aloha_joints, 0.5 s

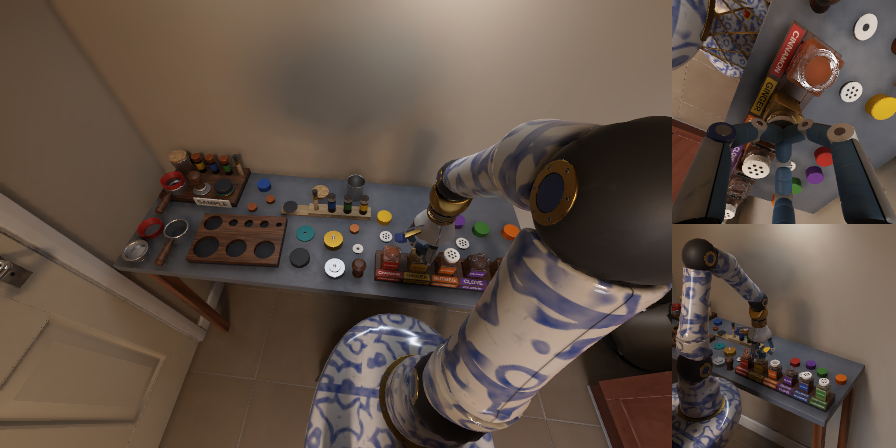R joints 3 7 0 132 0 41 -3, 378 -18 924, 0 0 -100, 100 0 0, 0, tips 0 -9 132, 6 3 133, -8 4 133. Torso joints 505. Base. Camera 11 159 1519, 58 7 -81, 11 -99 0
[0.058, 0.123, 0.004, 2.298, -0.006, 0.716, -0.047, 0.00, 0.000, -0.009, 0.132, 0.006, 0.003, 0.133, -0.008, 0.004, 0.133, 0.505, 0.000, 0.000, 0.000]

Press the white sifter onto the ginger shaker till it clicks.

[0.060, 0.167, 0.003, 2.305, -0.006, 0.670, -0.049, 0.00, 0.000, -0.006, 0.132, 0.004, 0.002, 0.133, -0.004, 0.002, 0.132, 0.503, 0.000, 0.000, 0.000]
